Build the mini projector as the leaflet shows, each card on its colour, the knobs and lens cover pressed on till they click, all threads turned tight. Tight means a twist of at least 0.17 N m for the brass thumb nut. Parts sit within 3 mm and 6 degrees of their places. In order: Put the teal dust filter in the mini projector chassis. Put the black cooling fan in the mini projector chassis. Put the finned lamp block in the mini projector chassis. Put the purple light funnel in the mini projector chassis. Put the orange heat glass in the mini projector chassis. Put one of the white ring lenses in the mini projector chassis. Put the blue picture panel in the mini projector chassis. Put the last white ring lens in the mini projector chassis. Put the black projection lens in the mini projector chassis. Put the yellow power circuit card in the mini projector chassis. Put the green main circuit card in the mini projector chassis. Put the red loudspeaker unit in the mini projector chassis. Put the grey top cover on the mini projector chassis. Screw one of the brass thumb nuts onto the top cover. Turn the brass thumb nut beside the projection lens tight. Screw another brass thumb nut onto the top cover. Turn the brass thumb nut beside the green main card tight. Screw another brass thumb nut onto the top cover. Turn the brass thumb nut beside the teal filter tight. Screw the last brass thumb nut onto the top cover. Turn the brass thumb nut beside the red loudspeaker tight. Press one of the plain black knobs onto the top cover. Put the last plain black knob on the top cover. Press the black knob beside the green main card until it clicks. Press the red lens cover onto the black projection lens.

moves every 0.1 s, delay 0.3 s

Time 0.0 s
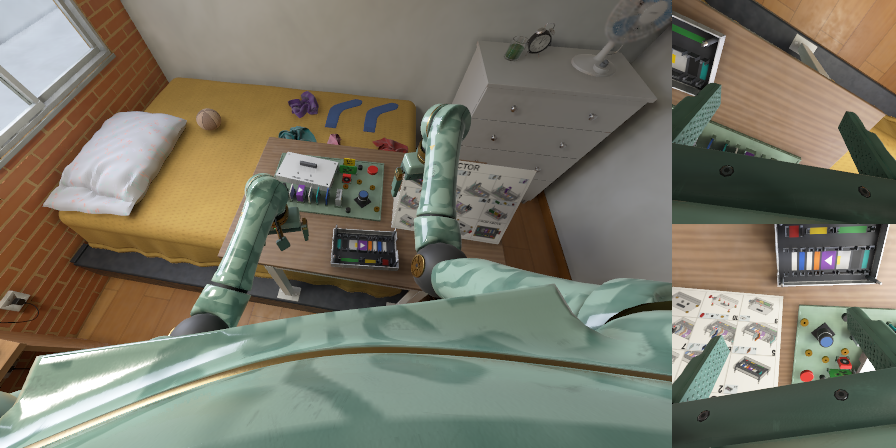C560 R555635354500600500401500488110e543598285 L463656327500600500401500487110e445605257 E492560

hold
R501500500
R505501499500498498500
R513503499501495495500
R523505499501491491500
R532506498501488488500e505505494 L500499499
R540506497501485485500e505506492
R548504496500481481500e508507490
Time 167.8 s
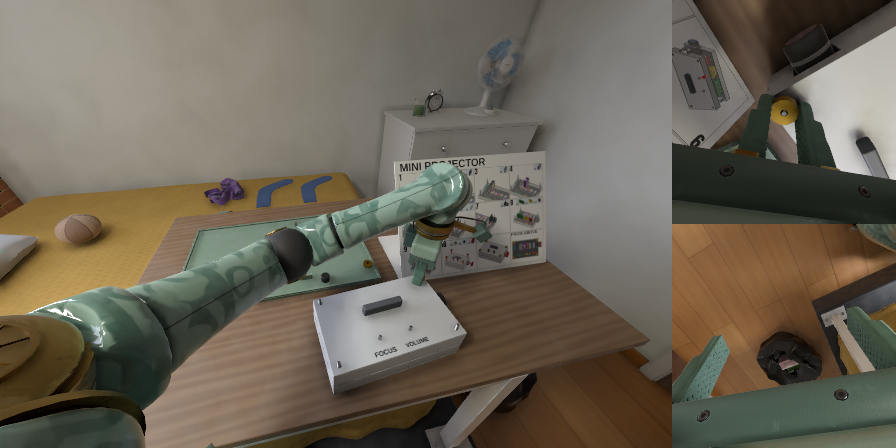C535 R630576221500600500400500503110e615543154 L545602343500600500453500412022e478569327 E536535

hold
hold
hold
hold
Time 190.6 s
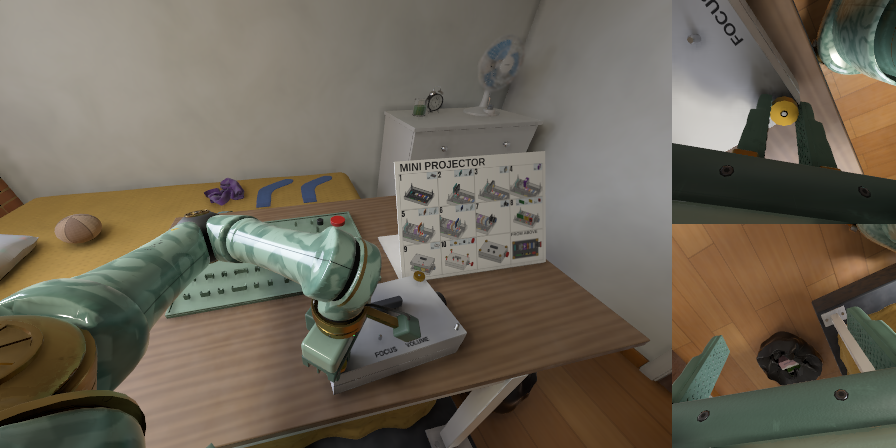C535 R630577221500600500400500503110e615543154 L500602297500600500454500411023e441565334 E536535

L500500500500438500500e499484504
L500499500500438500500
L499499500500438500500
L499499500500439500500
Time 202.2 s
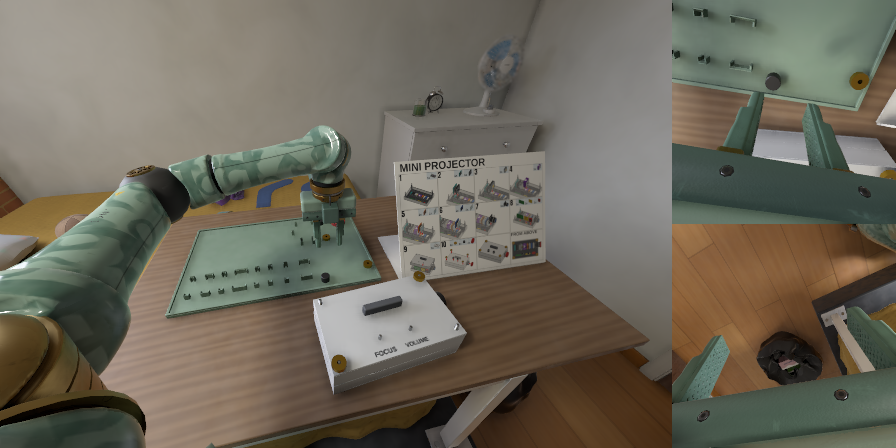C535 R630577221500600500400500503110e615543154 L495591363500600499597500526037e429545336 E536535

L497515546501447501500
L497525535501452501500
L498529521501461500500
L500526509501471500500
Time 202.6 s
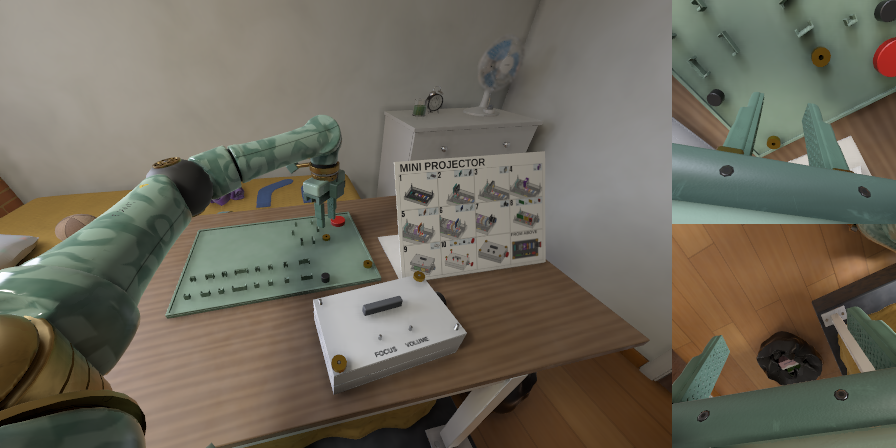C535 R630577221500600500400500503110e615543154 L493592386500600499548501588037e440543338 E536535

L500516502501484500500
hold
hold
hold
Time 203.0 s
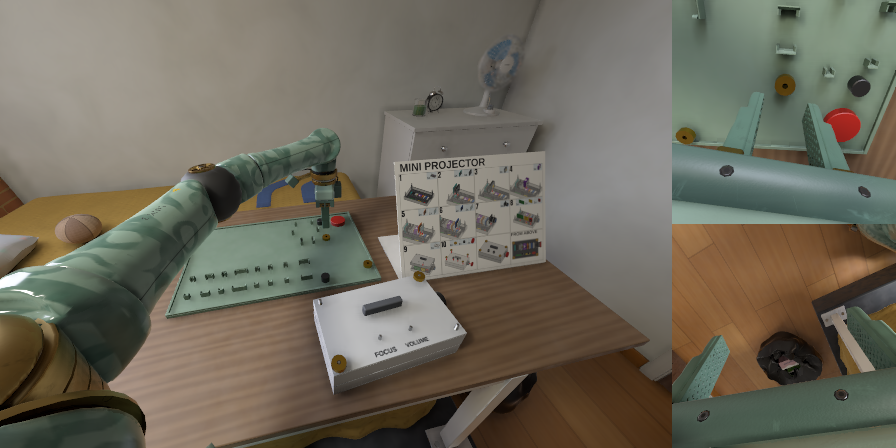C535 R630577221500600500400500503110e615543154 L492603396500600499491501600037e449546338 E536535

L500508500
L500517500
L500523499
L500523499
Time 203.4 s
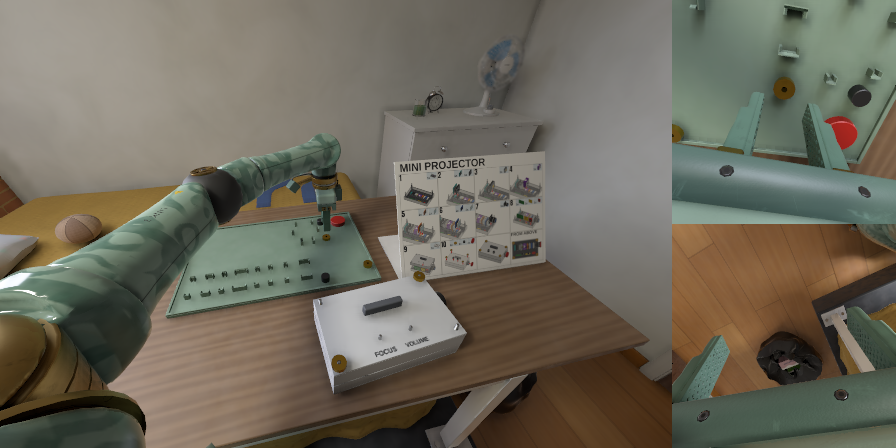C535 R630577221500600500400500503110e615543154 L492604396500600500486500599037e449547338 E536535

L500520499
L500514500
L500507500501499500500
L500502500
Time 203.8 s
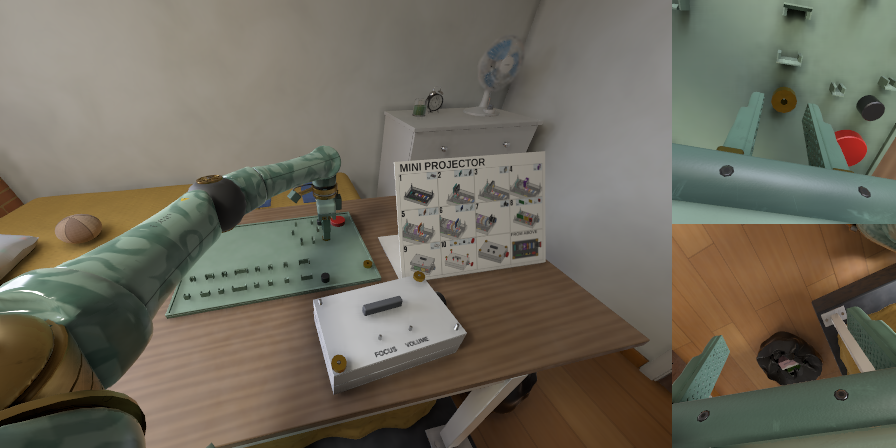C535 R630577221500600500400500503110e615543154 L492613396500600500486500599037e450551338 E536535

hold
L499499500500500500463
hold
hold
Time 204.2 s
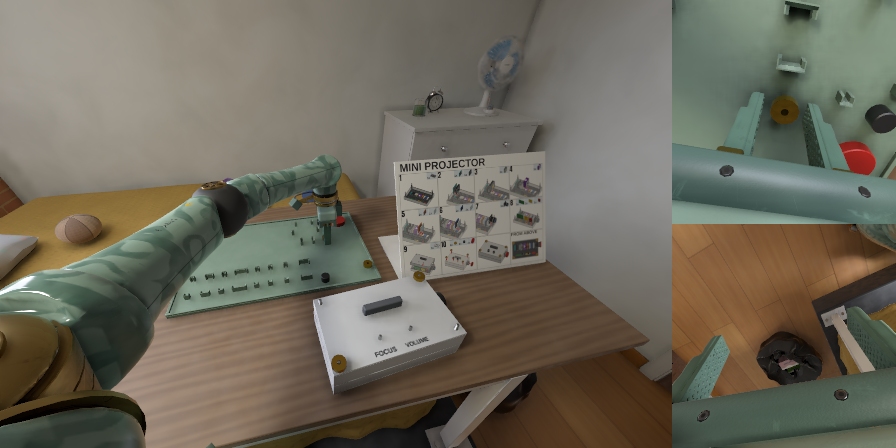C535 R630577221500600500400500503110e615543154 L492617396500600500486500599037e450553338 E536535

hold
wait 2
L500488499
L500475497500498500500
L500462490500489500500e484479503
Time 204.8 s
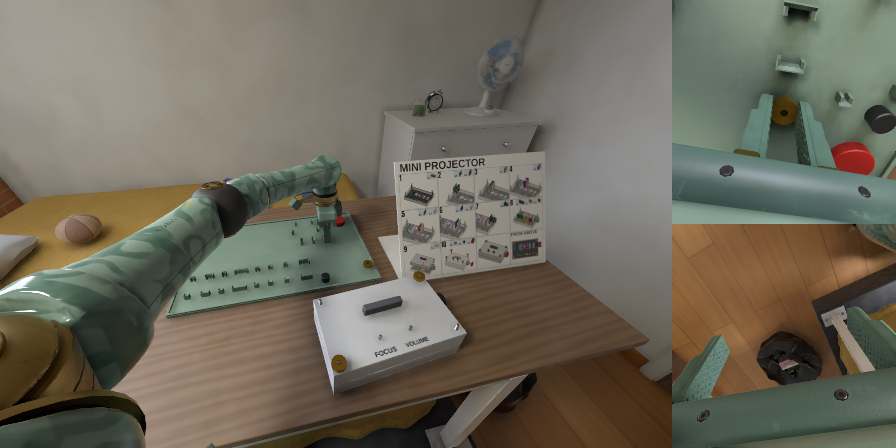C535 R630577221500600500400500503110e615543154 L492617396500600500486500599022e450553338 E536535

L500456480499478500500
L499458465499469500500
L499465451499466500500
L498475442499465500500
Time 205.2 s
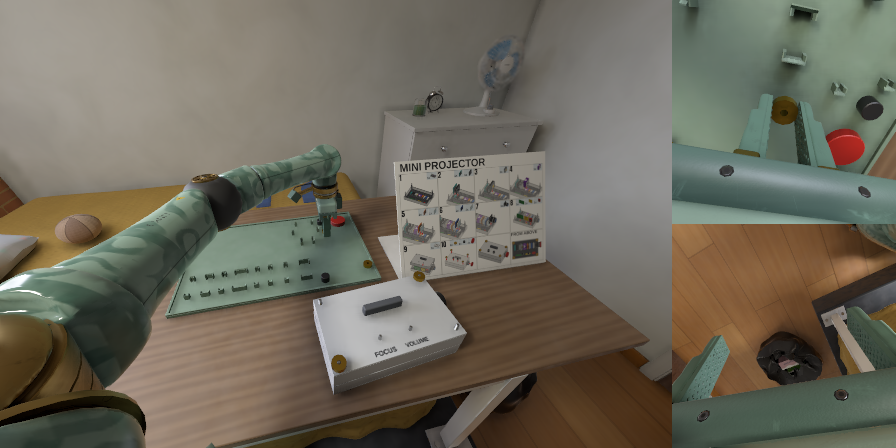C535 R630577221500600500400500503110e615543154 L492608395500600501480499598022e447548338 E536535

L499484438498465500500
L499491436498465500500
L499494435498465500500
L499497435498465500500
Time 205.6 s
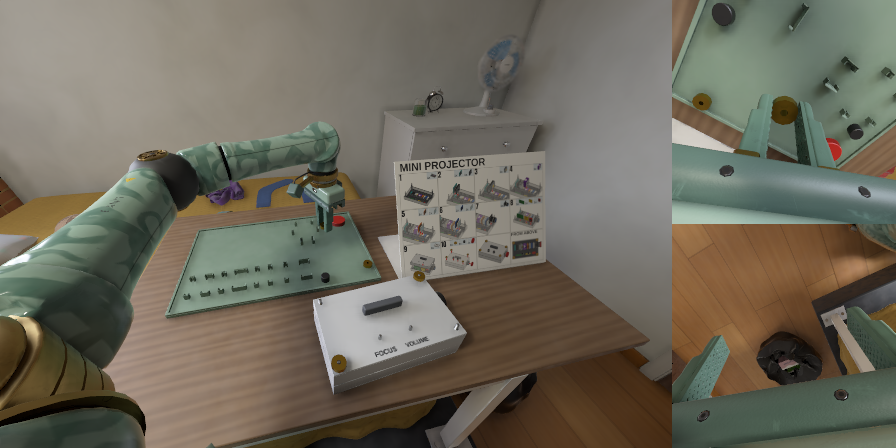C535 R630576221500600500400500503110e615543154 L492593377500600502438499578022e431539337 E536535

L499499438498467500500
L500501444498470500500
L500501452499474500500
L499500462499479500500
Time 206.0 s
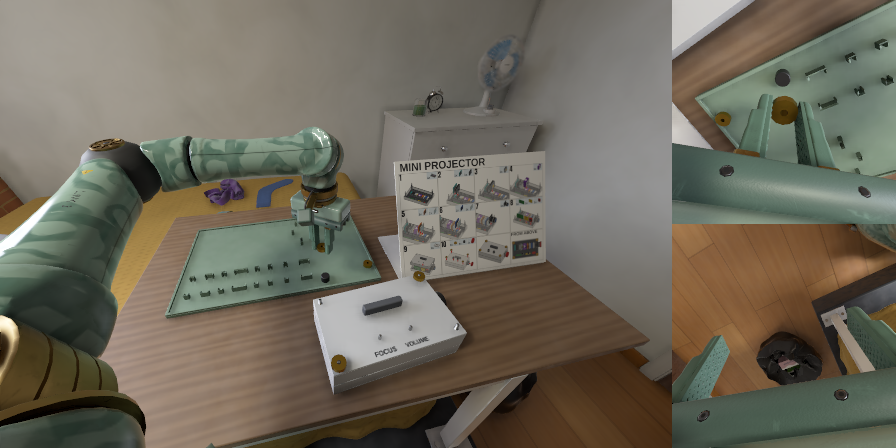C535 R630576221500600500400500503110e615543154 L492590351500600501408500539022e421534334 E536535

L499499472499485500500
L500500484499492500500
L500500495499497500500
hold
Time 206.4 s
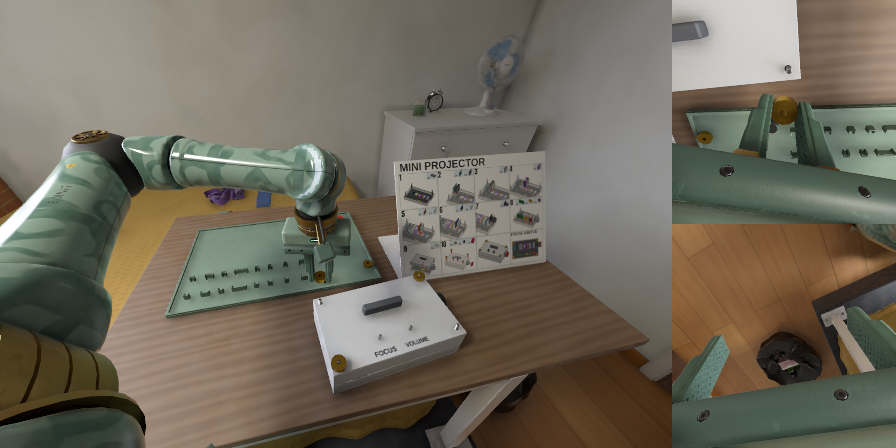C535 R630577221500600500400500503110e615543154 L491590331500600501400500502022e419531333 E536535

hold
L500508498
L500515498501500500500
L500517498
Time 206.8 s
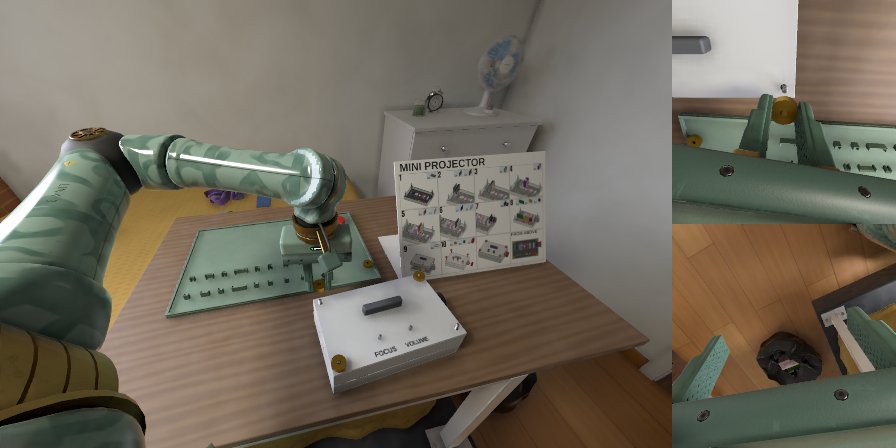C535 R630576221500600500400500503110e615543154 L491590327500600500400500494022e419531332 E536535

L500513499500499500500
L500508500500492500500
L499505500500485500500
L499504501500482500500
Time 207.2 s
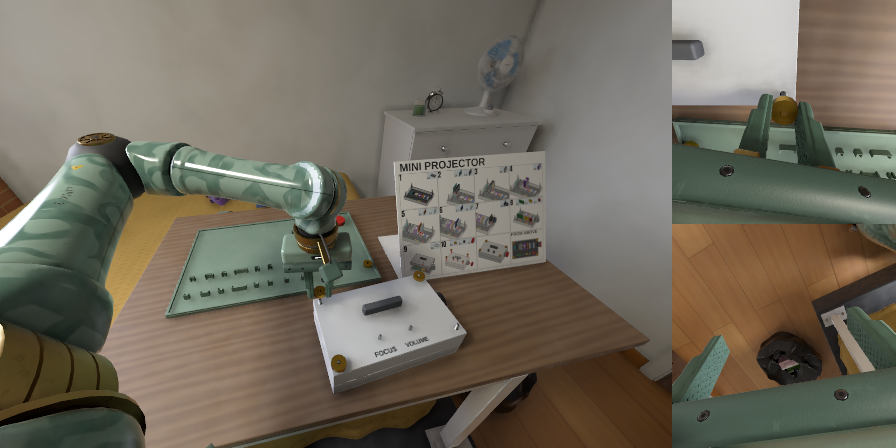C535 R630576221500600500400500503110e615543154 L491595326500600500400500494022e420533333 E536535

L499503501500481500500
L500503500500481500500
L500503499501482500500
L500502499501489500500
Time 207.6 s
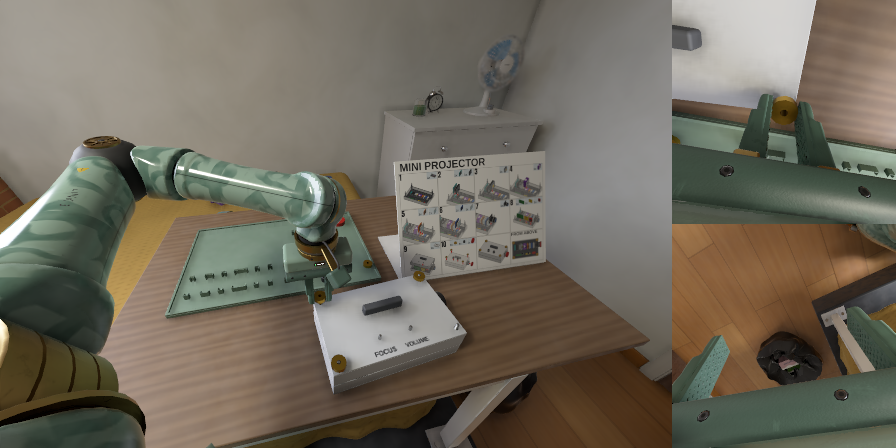C535 R630576221500600500400500503110e615543154 L491598327500600500403500477022e420534333 E536535

hold
hold
L500503500
L500506500500504500500
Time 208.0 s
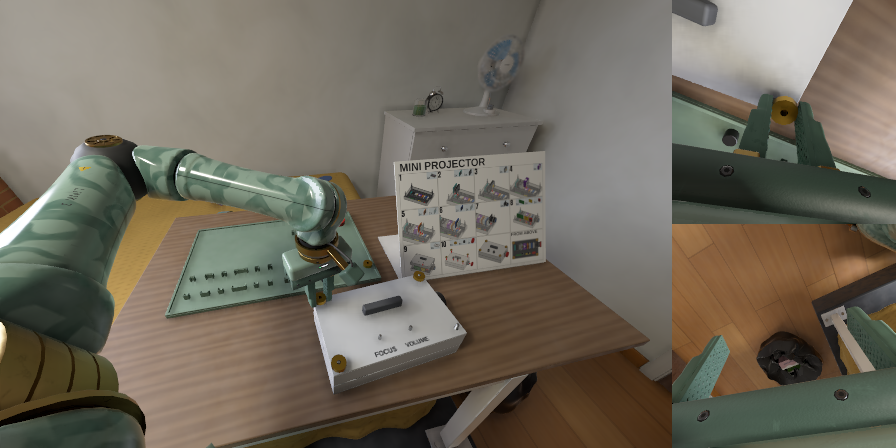C535 R630576221500600500400500503110e615543154 L491599327500600501411500454022e420533333 E536535

L500505499500525500500e500502500
L500503499500547500500
L500503499499559500500
L500503499499562500500
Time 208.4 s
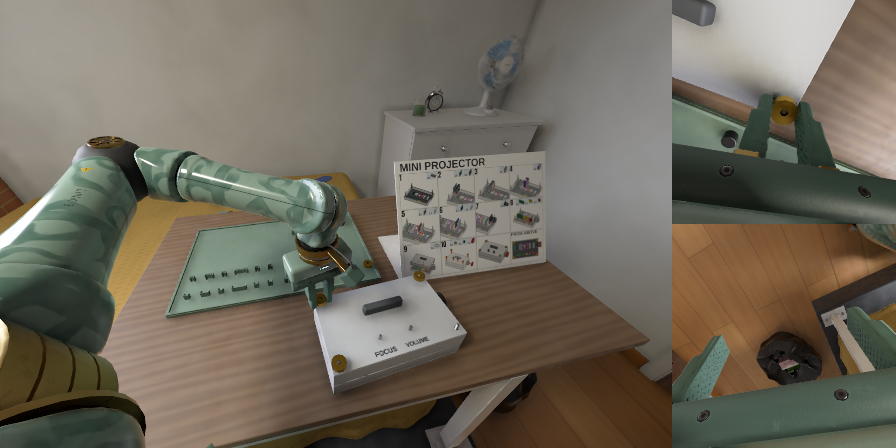C535 R630576221500600500400500503110e615543154 L491601327500600501410500456022e421534333 E536535

L500503499500563500500
L500503499500563500500
L500503500500563501500
L500503500500562501500
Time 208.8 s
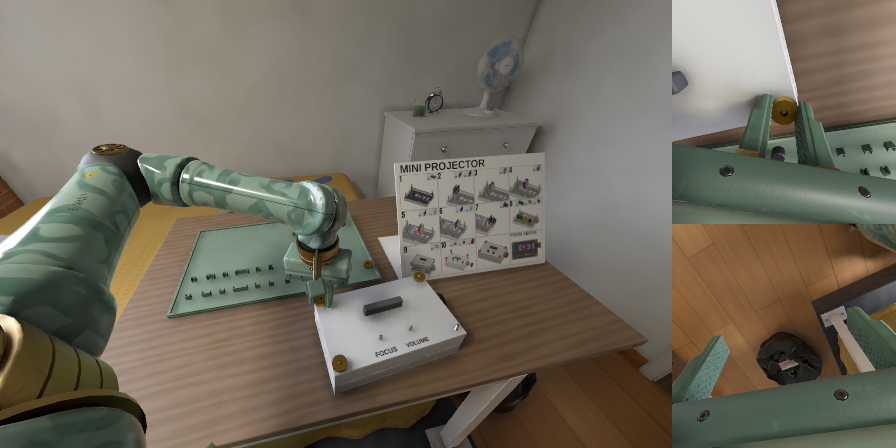C535 R631577221500600500400500503110e616543154 L492601327500600501405500530022e420537334 E536535

L500503500500562501500
L500503500500563500500
L500503500500563500500
L500503500500563500500
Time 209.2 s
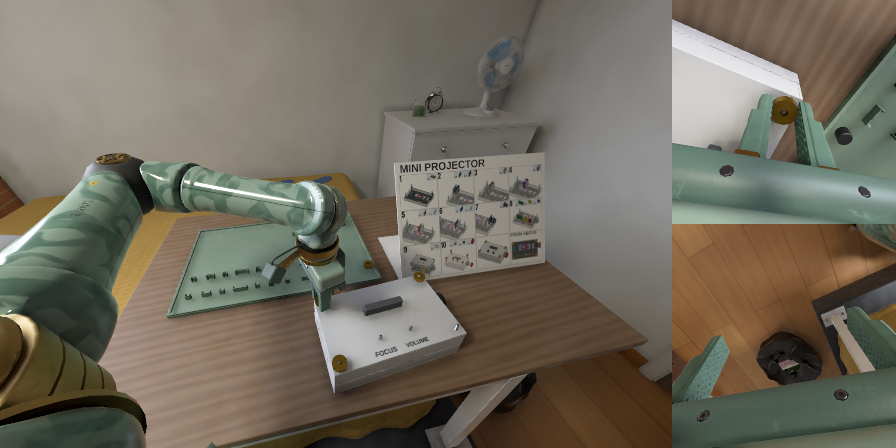C535 R631577221500600500400500503110e616543154 L492601327500600501464499593022e420540334 E536535

L500503500500562500500
L500503500500562501500
L500503500500562500500
L500503500500563500500
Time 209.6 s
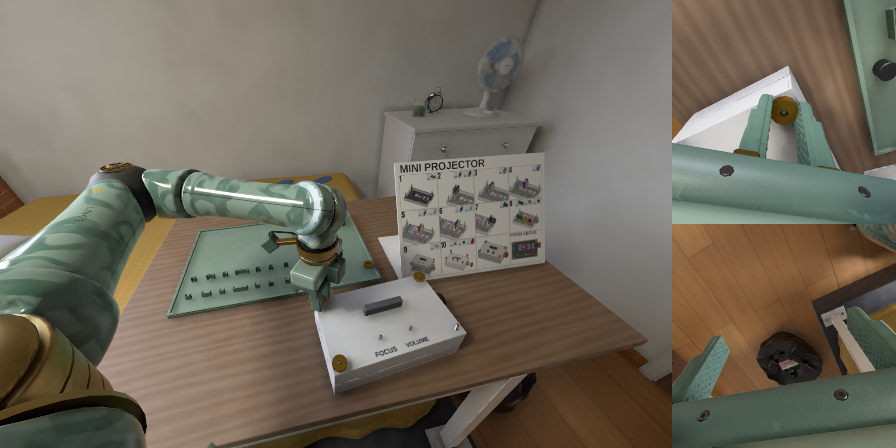C535 R631577221500600500400500503110e616543154 L492602327500600500550500587022e420544334 E536535

L500503500500563500500
L500503500500563500500
L501503500500563500500e501507501
L501503499500563500500
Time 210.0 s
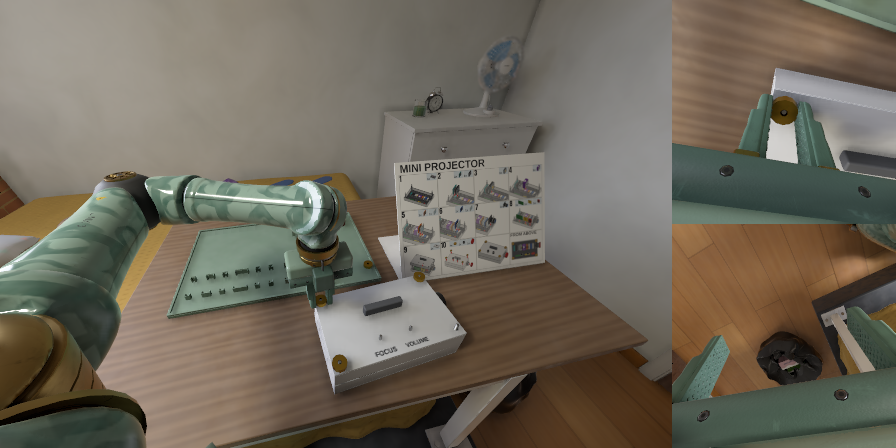C535 R631577221500600500400500503110e616543154 L492602327500600500599500515022e420547333 E536535

L501503499500562500500
L500503499500563500500
L500503499500562500500
L501503499500559500500
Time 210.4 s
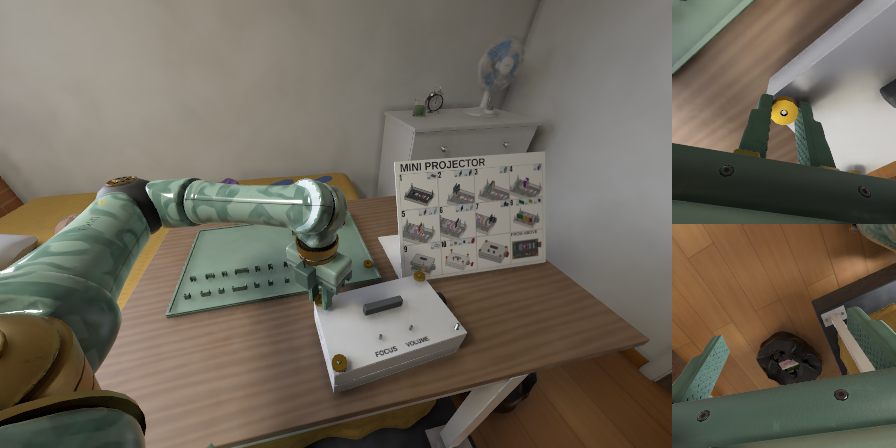C535 R630576221500600500400500503110e616543154 L491601327500600500574500432022e420549333 E536535

L501503499500538500500
L501503499500515500500
hold
hold
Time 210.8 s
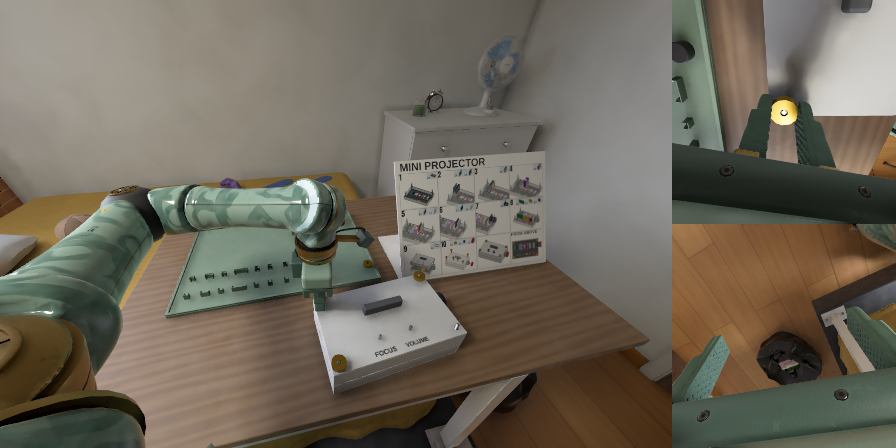C535 R630576221500600500400500503110e615543154 L491601327500600501495501400022e420553333 E536535

L500502500500475500511
L500501500500451500500
L500500500500439500500
L500498500500438500500
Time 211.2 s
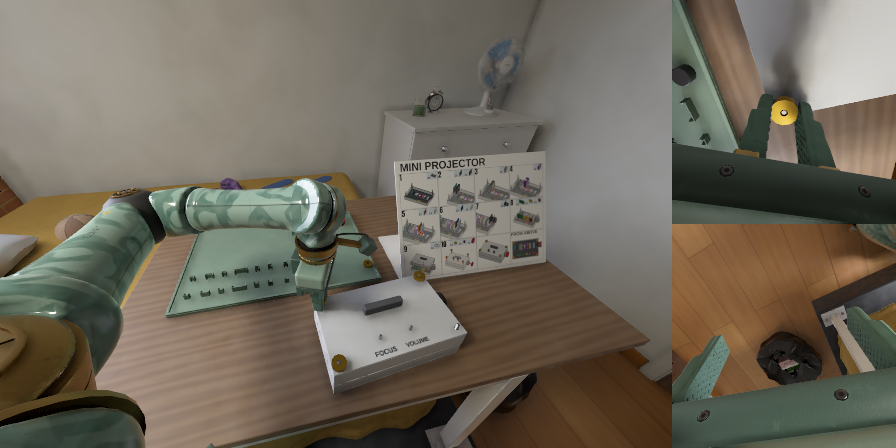C535 R630576221500600500400500503110e616543154 L491601327500600501482501402022e420554332 E536535

L499499500500438500500
L499500500500438500500
L500500500500438500500
L500499499500439500500
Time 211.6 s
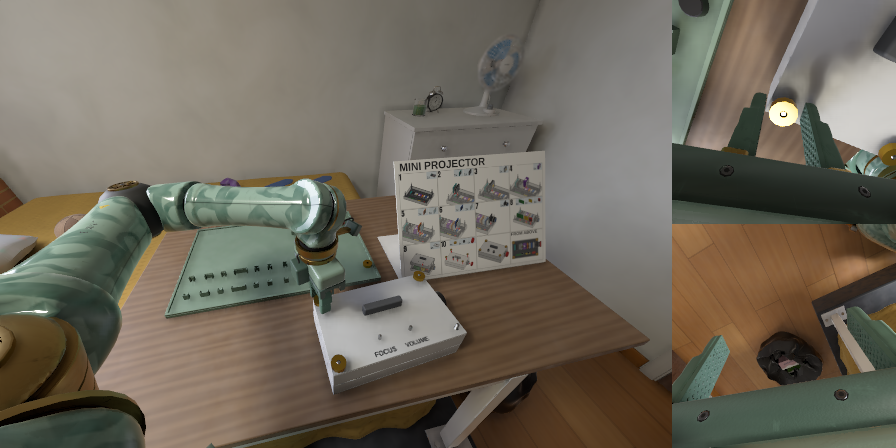C535 R630576221500600500400500503110e615543154 L491601327500600500557500418033e420550333 E536535

L500499500500439500500
L500499500500438500500
L499500500501438500500
L499500499500438500500
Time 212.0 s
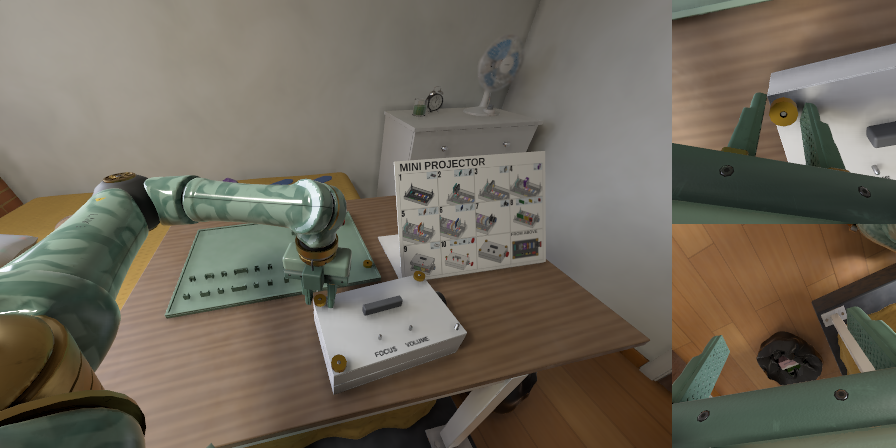C535 R630576221500600500400500503110e615543154 L491601327500600500600500493033e419547333 E536535

L500500499500439500500
L500499500500438500500
L500499500500438500500
L500499500500438500500
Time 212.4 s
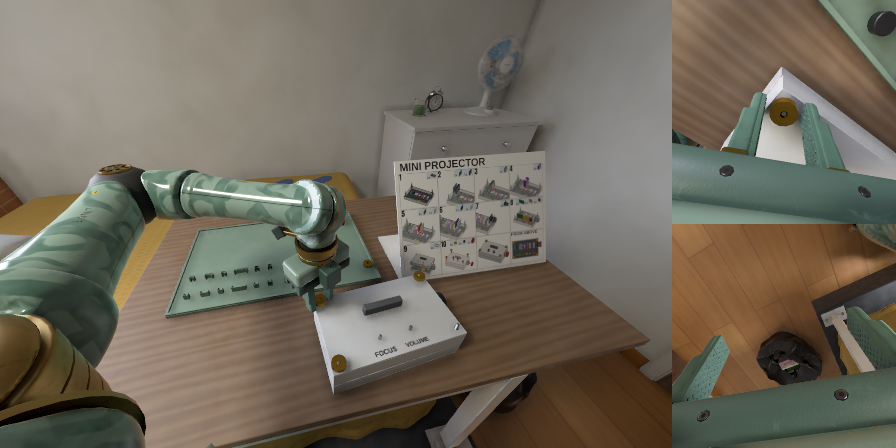C535 R630576221500600500400500503110e615543154 L491601327500600500568500573033e419544333 E536535

L499500500500439500500
L500500500500438500500
L500500499500438500500
L500499499500439499500e499489499
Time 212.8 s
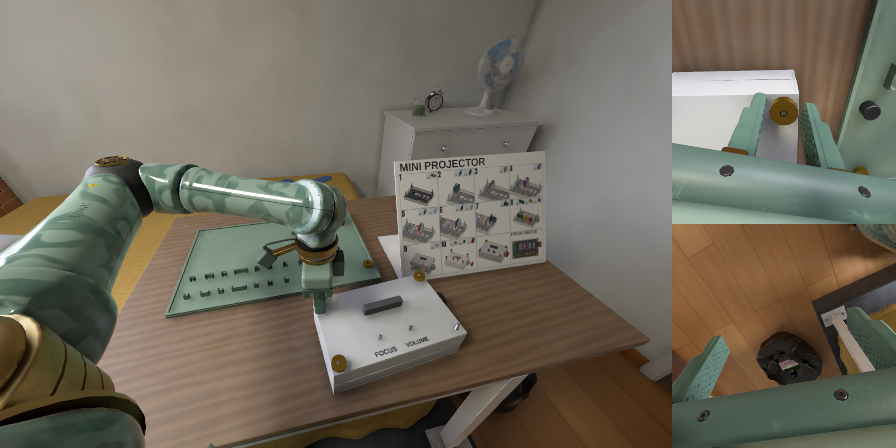C535 R630576221500600500400500503110e615543154 L491601327500600500485500599033e420541333 E536535

L499499500500439499500
L499499500500442500467
L500500500500463500500
L501500500500486500500
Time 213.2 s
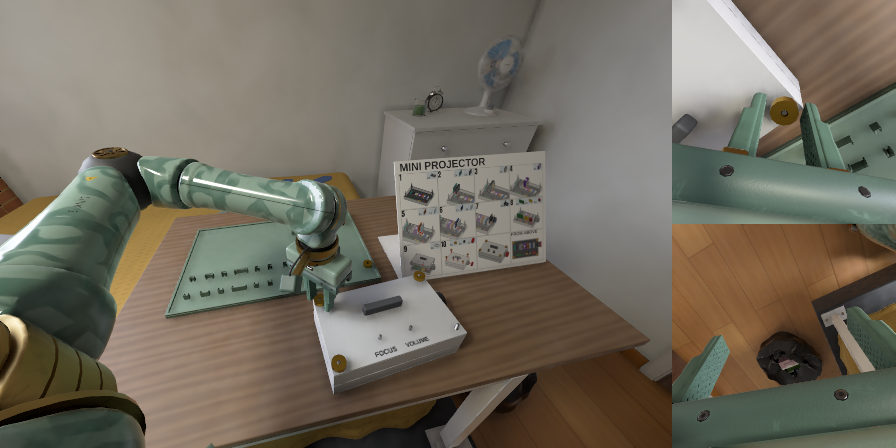C535 R630577221500600500400500503110e615543154 L491601327500600500414500550033e420537333 E536535

L500500500
L500500500500504500500
L500500500500525500500
L500500500500548500500
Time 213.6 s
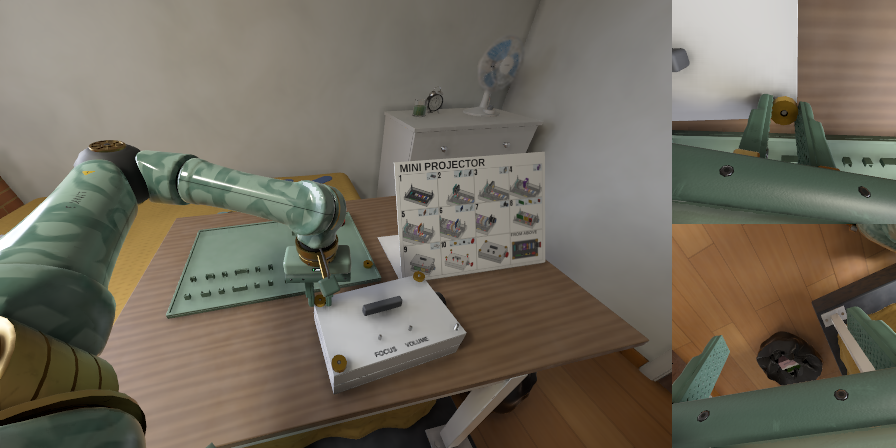C535 R630577221500600500400500503110e615543154 L491601327500600500400500497022e420535333 E536535

L500500500500560500500
L500500500500562500500
L500500500500562500500
L500500500500562500500
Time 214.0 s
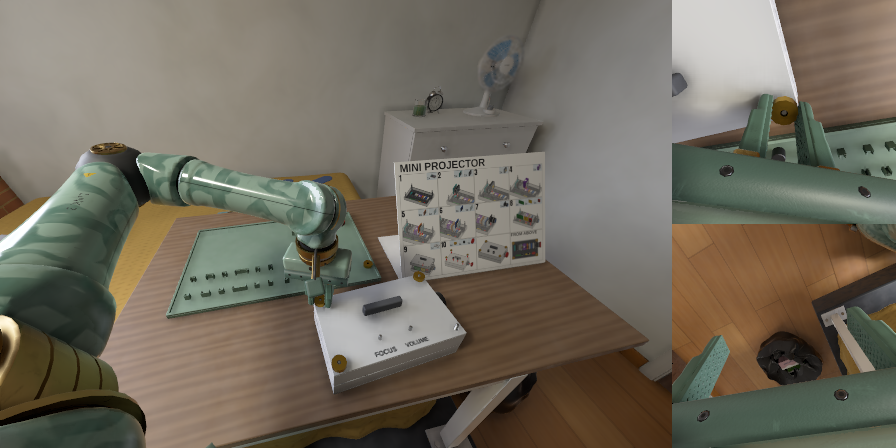C535 R630577221500600500400500503110e615543154 L491601327500600500405500531022e420537333 E536535

L500500500500562500500
L500500500500561500500
L500500500500561500500
L500500500500561500500
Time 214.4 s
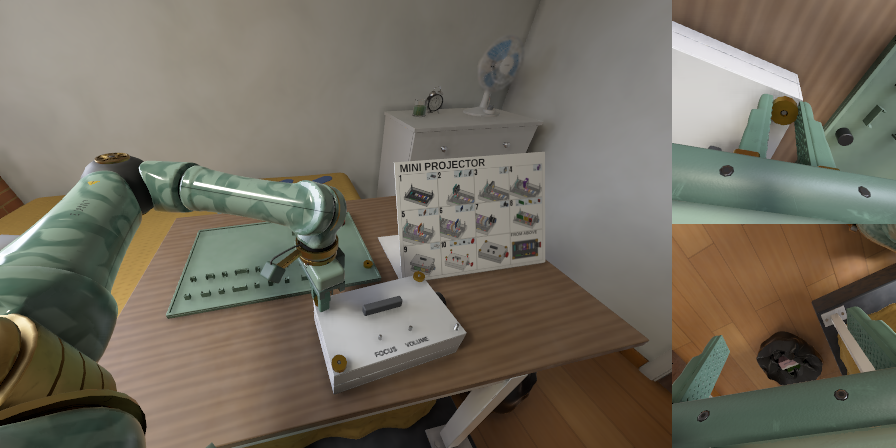C535 R630577221500600500400500503110e615543154 L491601327500600500465500594022e420540333 E536535

L500500500500562500500
L500500500500562500500
L500500500500562500500
L500500500500561500500e500504500
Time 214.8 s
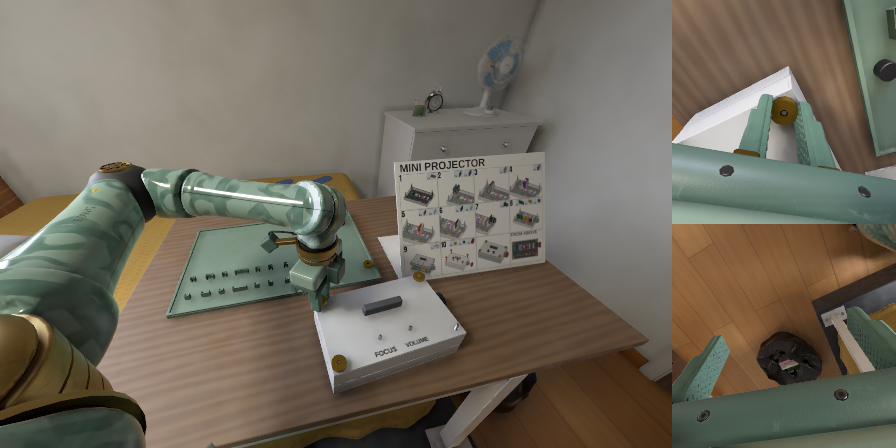C535 R630577221500600500400500503110e615543154 L491601327500600500551500586022e420544333 E536535

L500500500500562500500
L500500500500563500500
L500500500500562500500
L500500500500561500500
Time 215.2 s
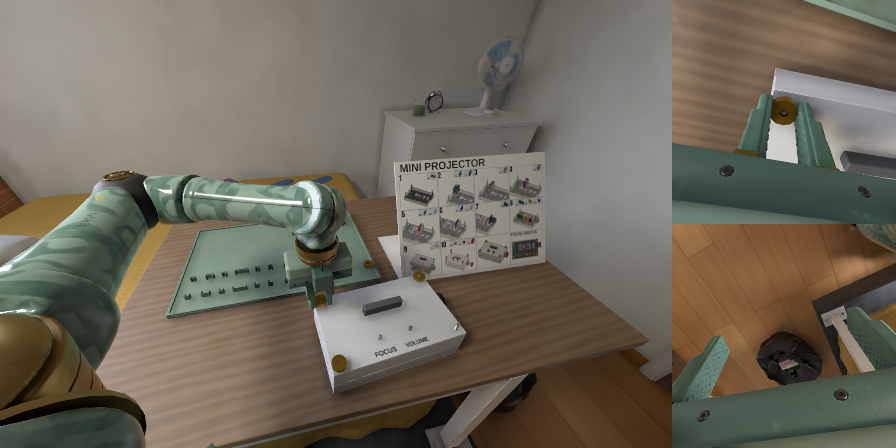C535 R630577221500600500400500503110e616543154 L491601327500600500599500515022e420547333 E536535

L500500500500562500500
L501500500500562500500
L501500500500562500500
L501500500500557500500
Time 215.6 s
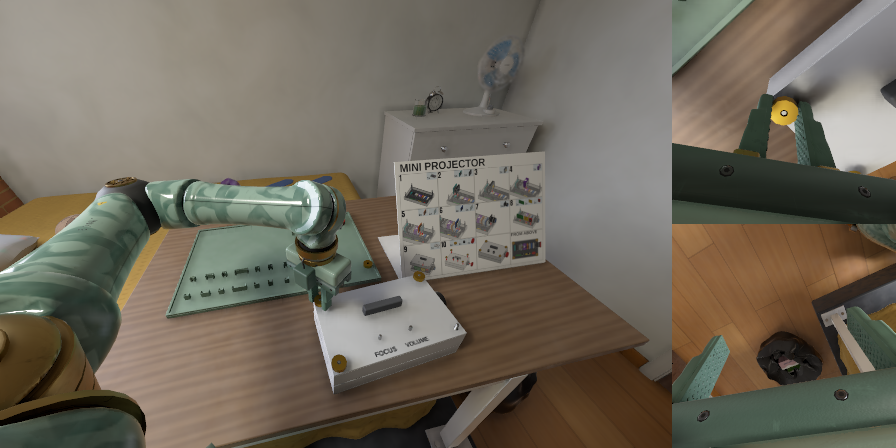C535 R630577221500600500400500503110e615543154 L491601327500600500573500432022e419550333 E536535

L501500500500537500500
hold
hold
hold
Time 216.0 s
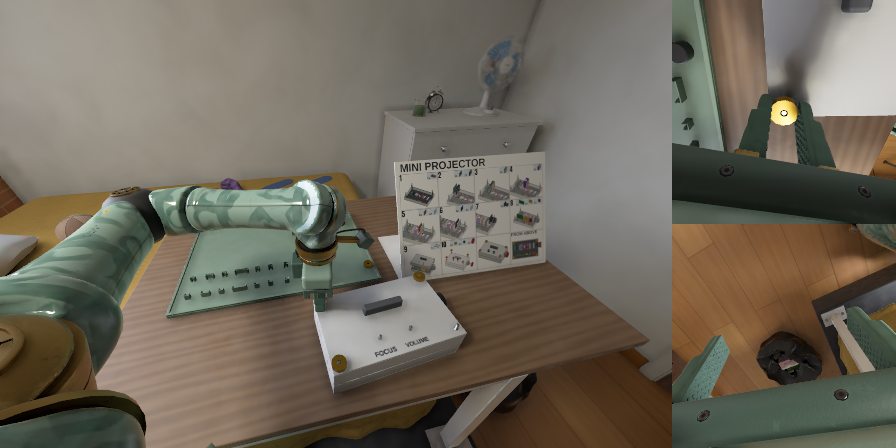C535 R630577221500600500400500503110e616543154 L491601327500600500495500400022e420553332 E536535

hold
hold
L501500500500476500511
L501500500500451500500
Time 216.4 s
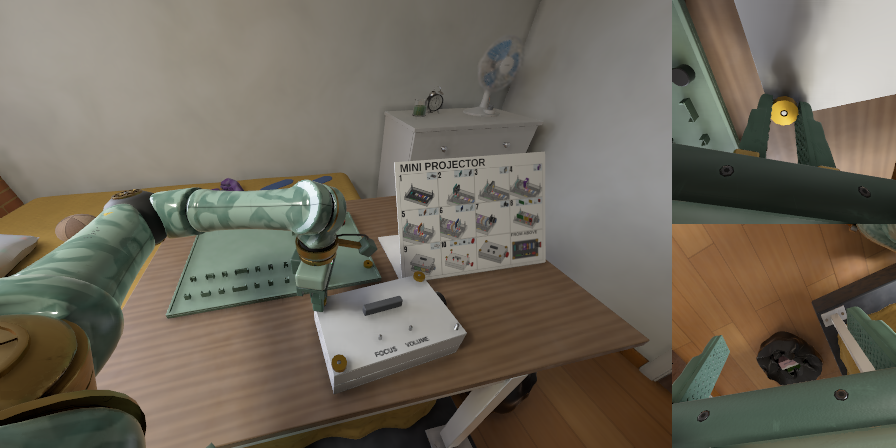C535 R630577221500600500400500503110e616543154 L491601327500600500482500402022e420554332 E536535

L501500500500439500500
L500500500501438500500
L500500500501438500500
L500500500500438500500
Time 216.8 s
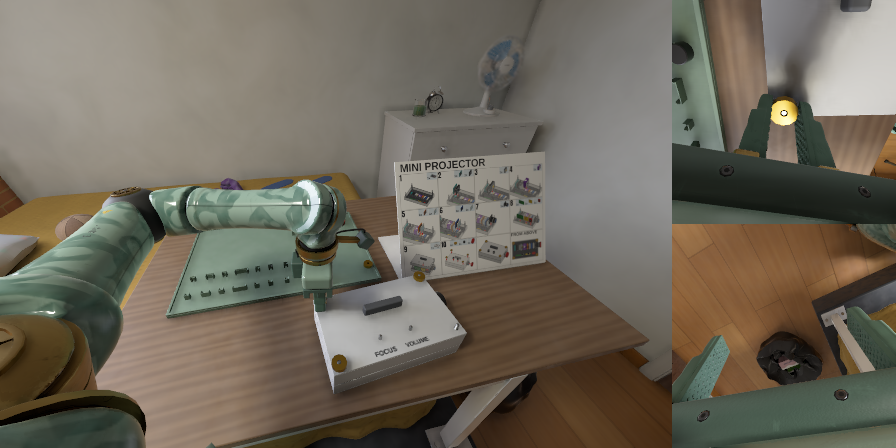C535 R630577221500600500400500503110e616543154 L491601327500600500514500401022e420553333 E536535

L500500500500438500500
L500499500500439500500
L500499500500440500500
L500500499500439500500
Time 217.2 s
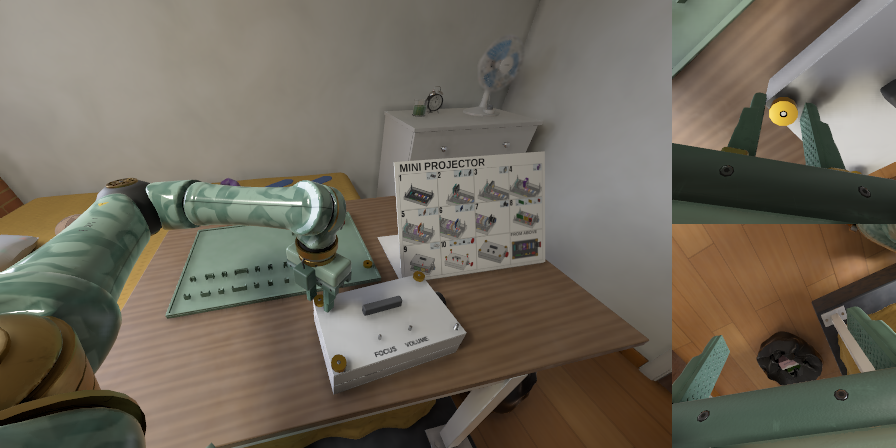C535 R630577221500600500400500503110e615543154 L491601327500600500586500449033e419549333 E536535

L499500499500439500500
L499499500500440500500
L500499500500440500500
L500500499500439500500
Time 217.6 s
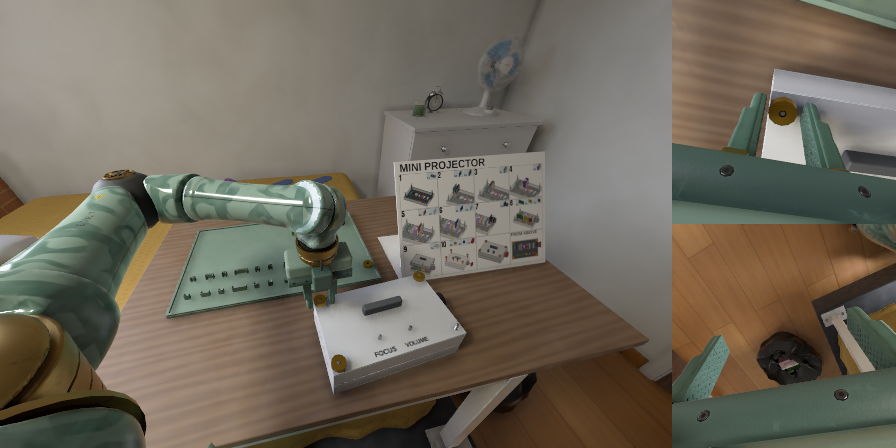C535 R630577221500600500400500503110e615543154 L491601327500600500594500534033e420546333 E536535

L500500499500439500500
L500499500500440500500
L500499500500440500500
L500500500500439500500
